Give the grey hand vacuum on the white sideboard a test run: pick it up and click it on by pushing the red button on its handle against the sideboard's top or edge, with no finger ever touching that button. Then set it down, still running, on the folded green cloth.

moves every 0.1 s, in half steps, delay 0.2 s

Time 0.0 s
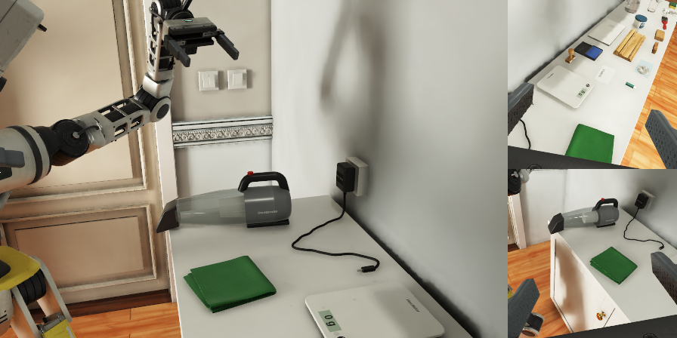C520 R413550390541538583589462474110e349587330 L479525492554547430420504441110e428562560

hold
L499500515501494504500
L498500537502486512500
L498504556504478518500
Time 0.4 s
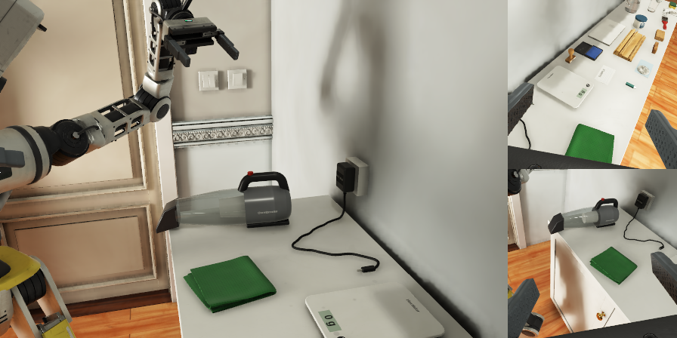C520 R413550390541538583589462474110e349587330 L479525494554548431421503439110e428562560

L498508566505474521500
L500514568506472523500
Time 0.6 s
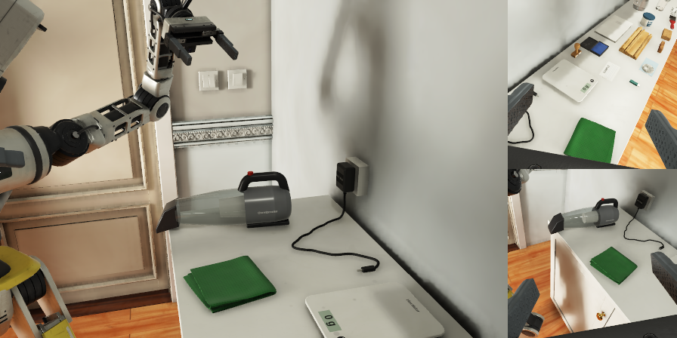C520 R413550390541538583589462474110e349587330 L479526499556553436425499433110e427561560

L504522566507472525460
L507530563507472525460
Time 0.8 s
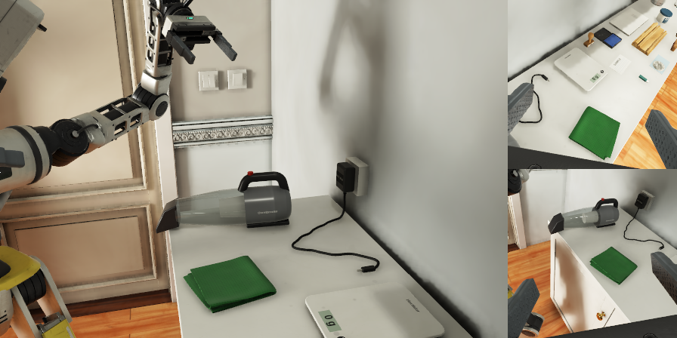C520 R413550390541538583589462474110e349587330 L479527507558559443433494426110e426560560

L511536562506470523460
L512538551507474521480
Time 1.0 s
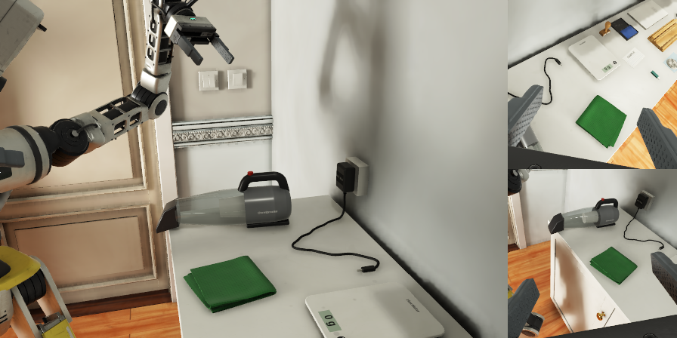C520 R413550390541538583589462474110e349587330 L479530514557565451442490419070e426560560

L511534537505480515500
L510528528505484513500
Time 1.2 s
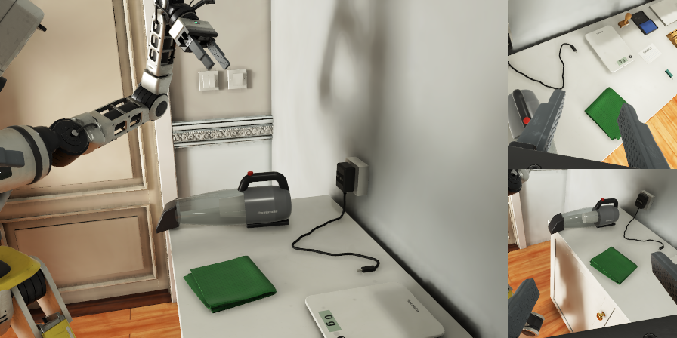C520 R413550390541538583589462474110e349587330 L481534520556571458451488414050e427561560

L509528526504486511500
L510530524504488511500e503510501
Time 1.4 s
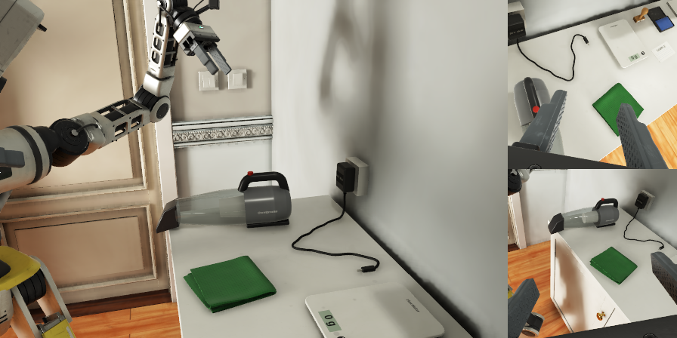C520 R413550390541538583589462474110e349587330 L482537523555574463457487411050e428563560

Re503502501 L511530519501488510500e489506506
L510528518501488510500e496508506
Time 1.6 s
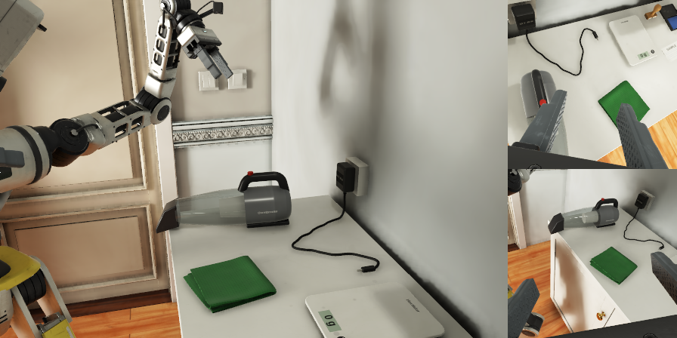C520 R413550390541538583588462474110e349587330 L483541526554577466462486408050e428564560

L511530519503488509500e483500512
L512532517503490509500e467492520
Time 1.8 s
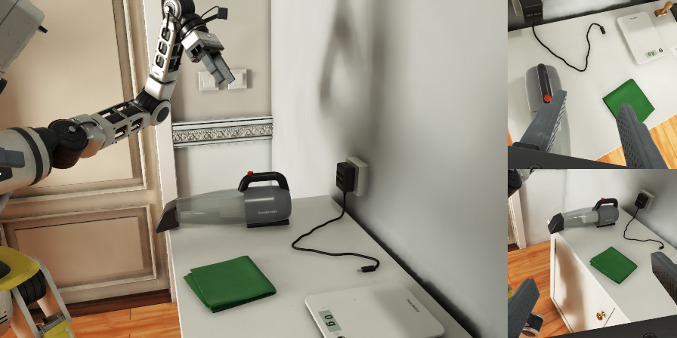C520 R413550390541538583589462474110e349587330 L484544528553579469467485407050e427565560

L514542521503486509500e451482524
L526568525503480516500e440470523
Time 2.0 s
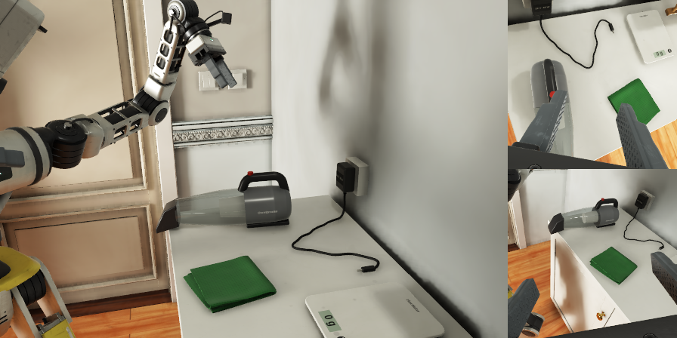C520 R413550390541538583589462474110e349587330 L486547529551581472471486405050e424564562

L535594528505476521500e445468517
L538600525505478520500
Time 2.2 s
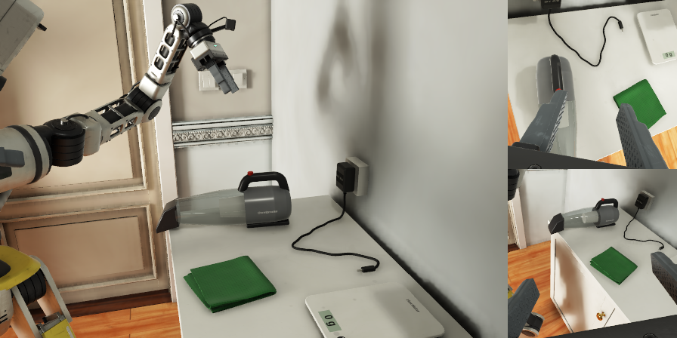C520 R413550390541538583588462474110e349587330 L488554532548584477479485403050e417561565

L540600518503480516500
L541600513505482513500
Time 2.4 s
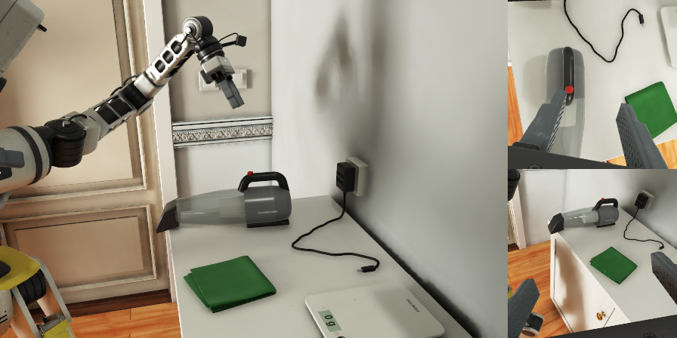C520 R413550390541538583589462474110e349587330 L492565535543588482488486402050e414559566

L539600508505484513500
L539596501504486511500
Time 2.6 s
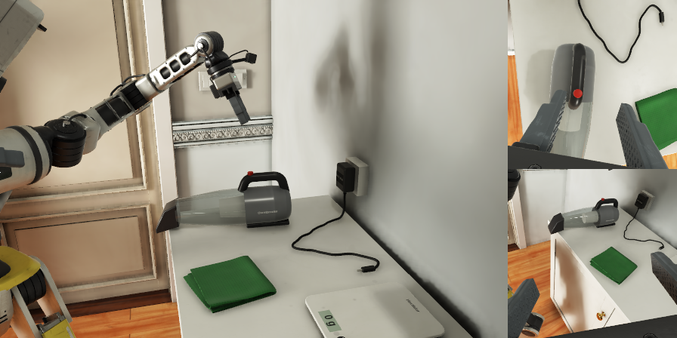C520 R413550390541538583589462474110e349587330 L497576536539591486496487401050e414559566

L535586498503490508500
L527570499502492506500
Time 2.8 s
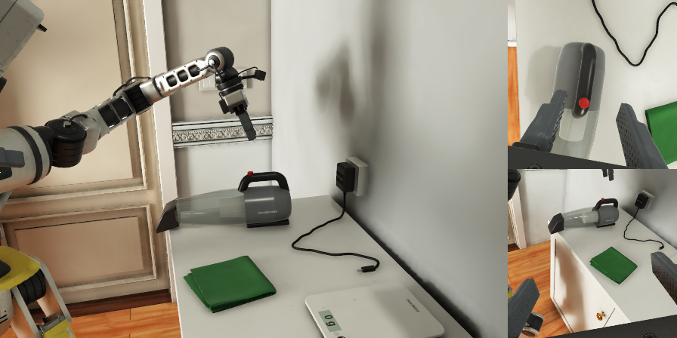C520 R413550390541538583589462474110e349587330 L501587537536593490502488401050e417559565

L518548498
L510522499
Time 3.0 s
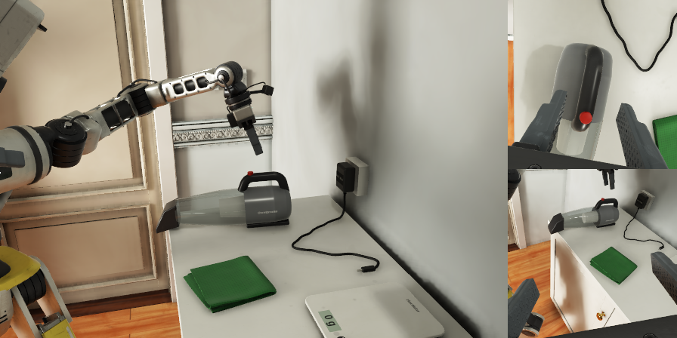C520 R413550390541538583589462474110e349587330 L504595536534594491505489401050e419560564

L502506499500500500500
hold
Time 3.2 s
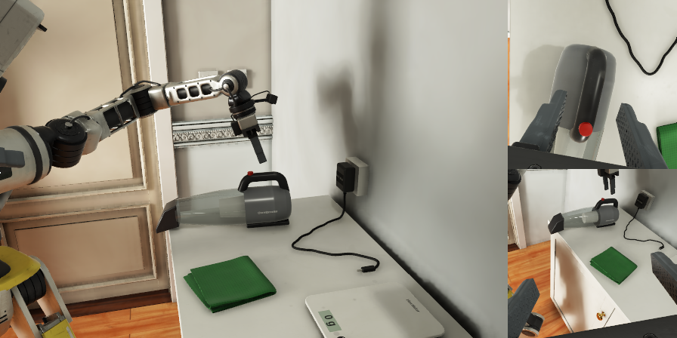C520 R413550390541538583589462474110e349587330 L505598536534594492506489401050e420561564

hold
L509526497
L519552493
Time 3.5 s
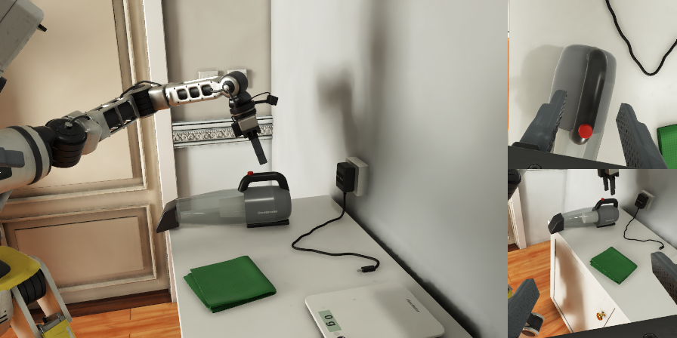C520 R413550390541538583589462474110e349587330 L505598536533594492506489401050e420561564

L523566492
L523564494
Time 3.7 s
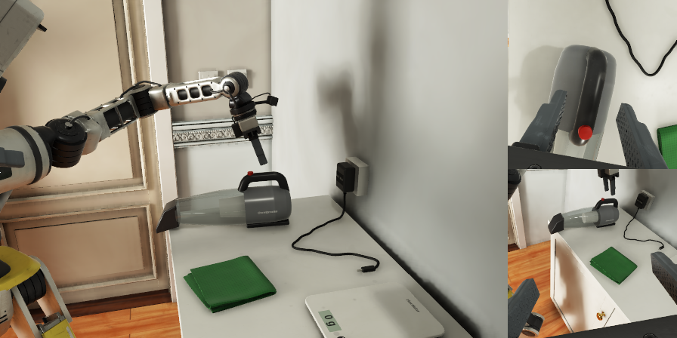C520 R413550390541538583588462474110e349587330 L507602536533594492506489401050e421562563

L518552496
L512534498
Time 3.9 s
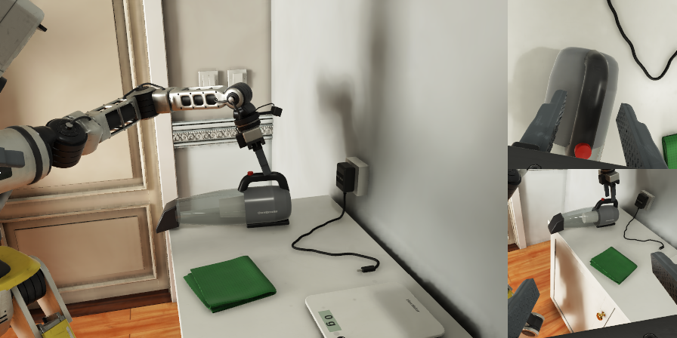C520 R413550390541538583589462474110e349587330 L509609535533594492506489401050e423563562

L506516500
L502506499
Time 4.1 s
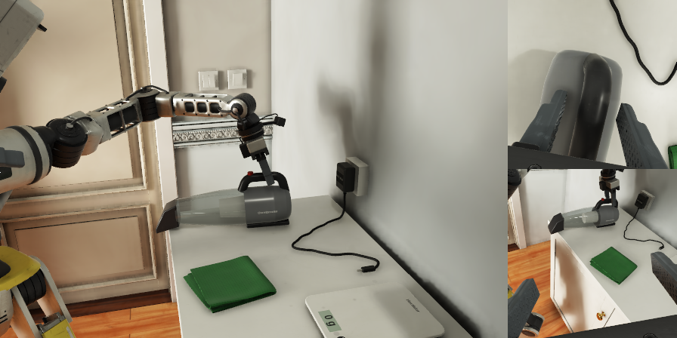C520 R413550390541538583589462474110e349587330 L511614535533594492506489401050e424564562

hold
L500500500500500500460
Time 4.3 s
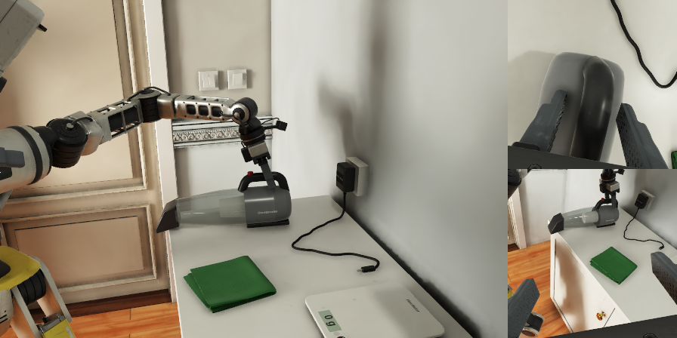C520 R413550390541538583589462474110e349587330 L511615535533594492506489401050e424564562

L500498500500500500460
L500498500500500500461
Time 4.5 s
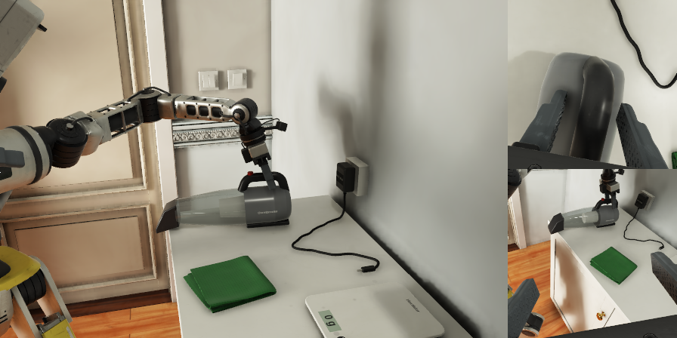C520 R413550390541538583589462474110e349587330 L511616534533594492506489401050e424564562

hold
hold
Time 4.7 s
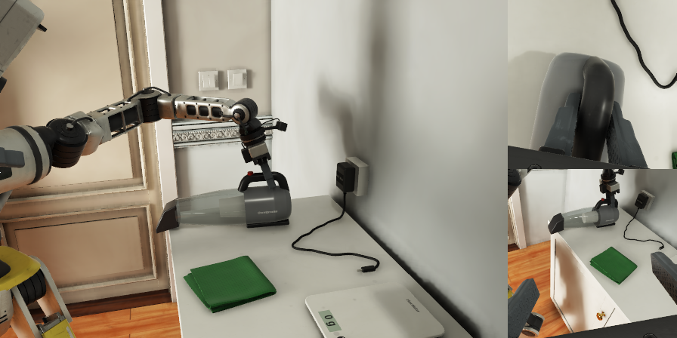C520 R413550390541538583589462474110e349587330 L511616535533594492506489401025e425564562

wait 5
L489480500499502503500
L477460500500502506500
L465438510500498511500
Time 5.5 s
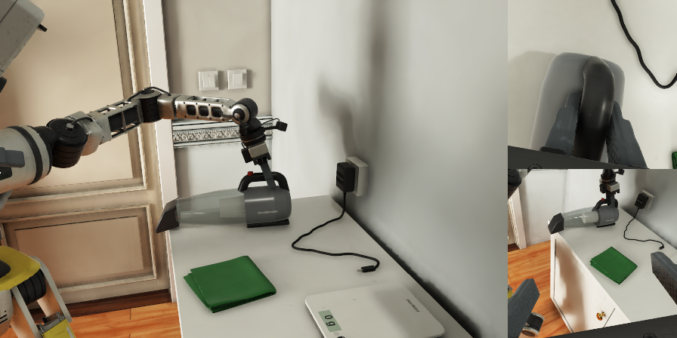C520 R413550390541538583589462474110e349587330 L511616535533594492506489401025e424564562

L452422519499494515500
L442418529500490517500e478492510
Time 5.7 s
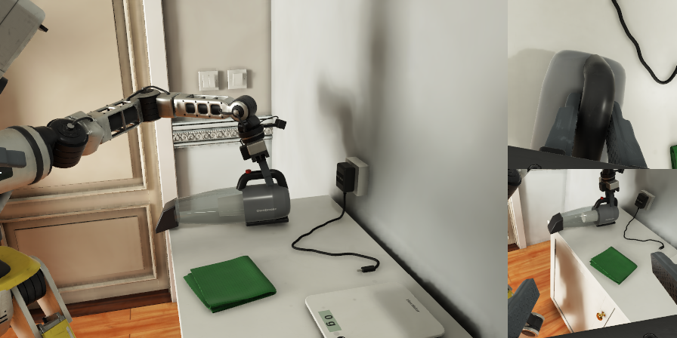C520 R413550390541538583589462474110e349587330 L508611535531595492505489401025e423562563

L435422531500488517500
L430428531498484518500
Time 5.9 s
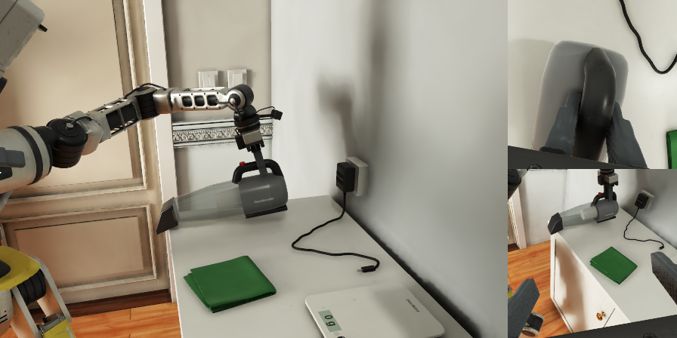C520 R413550390541538583589462474110e349586330 L503603537526596492509490401025e420561564

L425430528498484518500
L424430525497482516500
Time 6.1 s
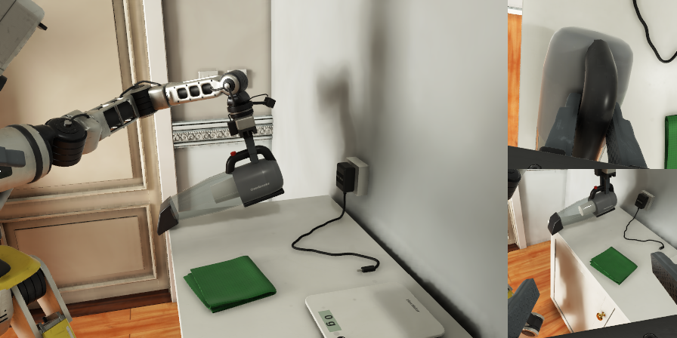C520 R413550390541538583589462474110e348586330 L496596541520598493515490402025e417559565

L423430521497480516500e455456503
L427434515496478514500e446430496
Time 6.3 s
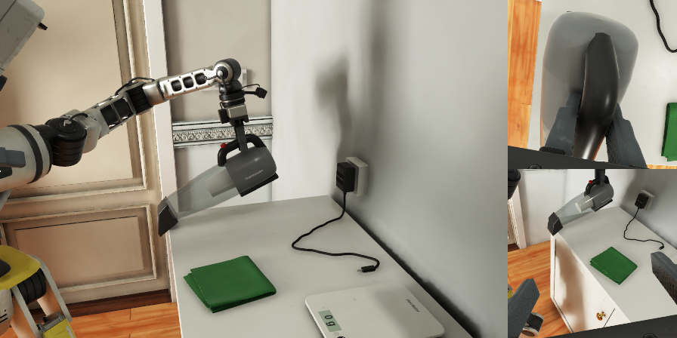C520 R413550390541538583589462474110e348586330 L488589544515599494522490403025e413557566

L431426509498480513500e447420487
L444428505497484510500e456430484
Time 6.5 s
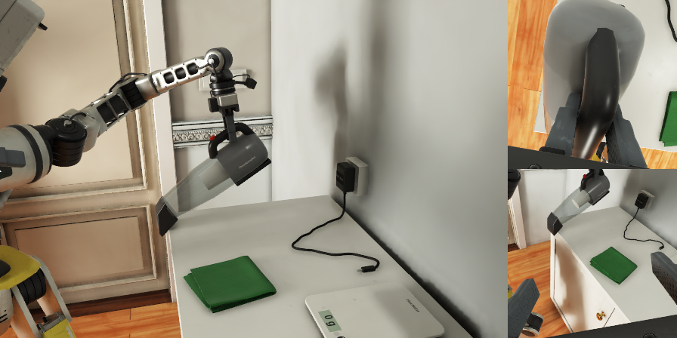C520 R413550390541538583589462474110e349587330 L480583546511599494530491405025e407550566

L458442500496486508500e467448484
L476468498e483470489
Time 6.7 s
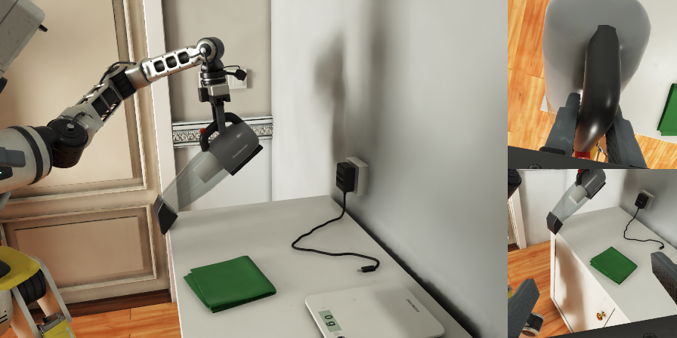C520 R413550390541538583589462474110e349586330 L473575547507600494537492407025e401542564

Le496488495
L498494501501500502500
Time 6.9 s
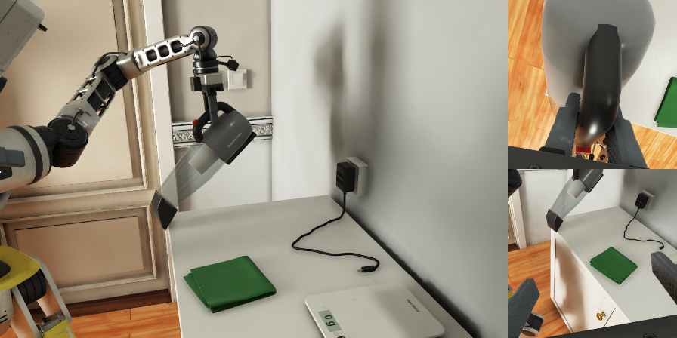C520 R413550390541538583589462474110e349587330 L470571547506600493541491409025e399539563

hold
L494494502
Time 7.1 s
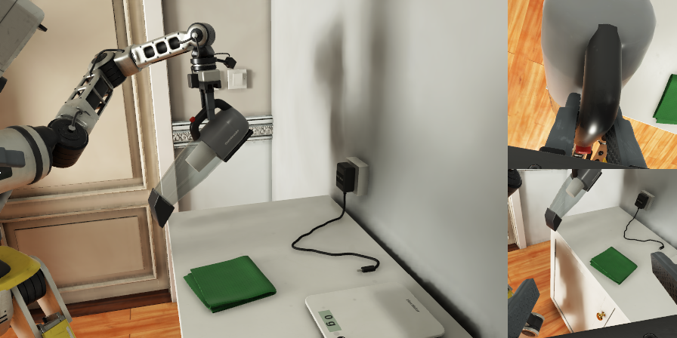C520 R413550390541538583589462474110e349587330 L469571547505600493541491409025e399539563

L479498514499498503500e476490498
L461504527501494502500e453492499
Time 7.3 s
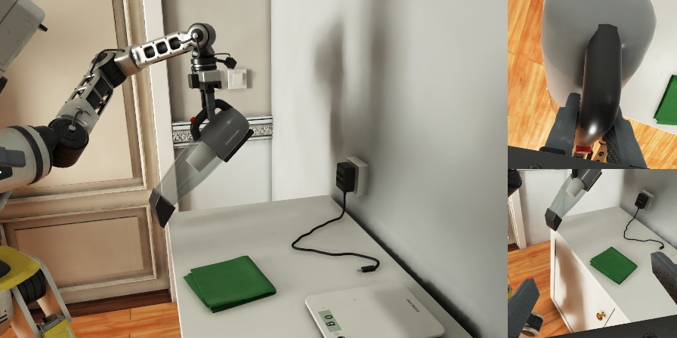C520 R413550390541538583589462474110e349587330 L469571547505600493541492409025e399539563

L444510541504490501500e436500504
L435516550506488500500e425508503
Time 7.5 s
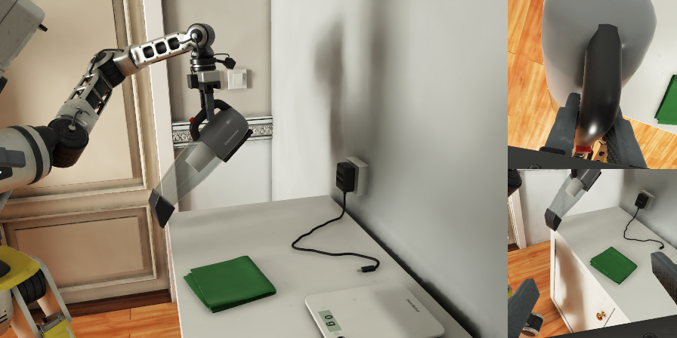C520 R413550390541538583589462474110e349587330 L467572549504600493542492410025e394538563

L428522559508484499500e417510499
L426528562512480498500e416516496
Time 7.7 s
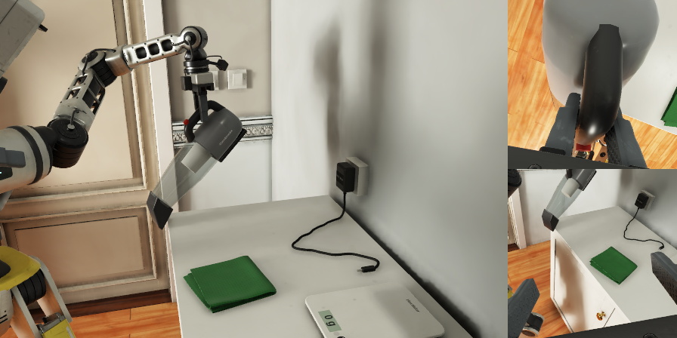C520 R413550390541538583589462474110e349587330 L461574554506600495546493411025e386539564

L431534564516476498500e425530499
L445544566518474498500e442546503
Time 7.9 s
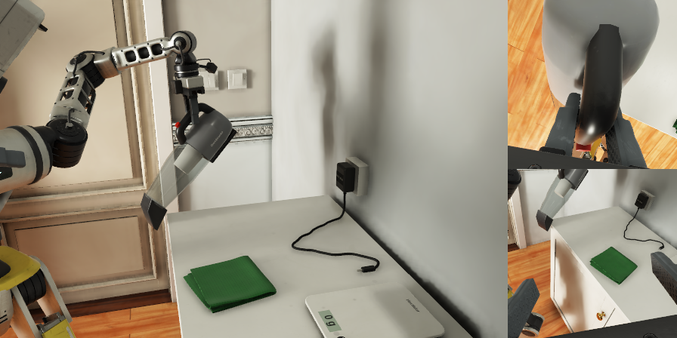C520 R413550390541538583589462474110e349587330 L453578561507600499552495415025e376541563

L466552561518472498500e460532501
L484560552520472497500e475508496
